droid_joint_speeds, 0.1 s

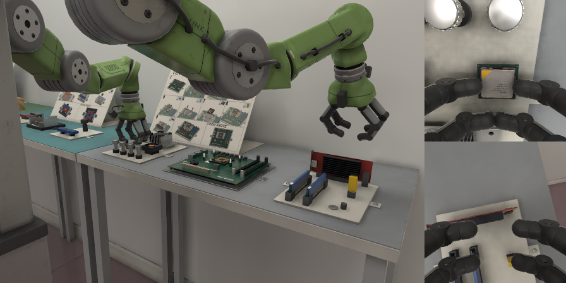R joints 17 -20 72 57 152 102 -129, 567 -335 1022, 42 -7 -91, -17 -99 0, 30, tips 18 -23 130, 18 23 131, -18 23 131, -18 -23 131. L joints 21 -7 53 49 145 112 32, 505 355 899, 7 0 -100, 0 100 0, 26, tips 18 23 131, 18 -20 131, -18 -7 131, -18 7 131. Torso joints 829. Base. Camera -232 -488 1192, 79 56 -25, 58 -82 1

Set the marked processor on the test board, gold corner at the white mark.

[0.00, 0.00, 0.00, 0.00, 0.00, 0.00, 0.00, 0.76, 0.000, 0.000, 0.000, 0.000, 0.000, 0.000, 0.000, 0.000, 0.000, 0.000, 0.000, 0.000, 0.00, 0.01, -0.01, -0.01, 0.00, 0.00, 0.00, 0.93, 0.000, -0.010, 0.019, 0.000, -0.017, 0.029, 0.000, -0.017, 0.032, 0.000, 0.017, 0.032, 0.000, 0.000, 0.000, 0.00]
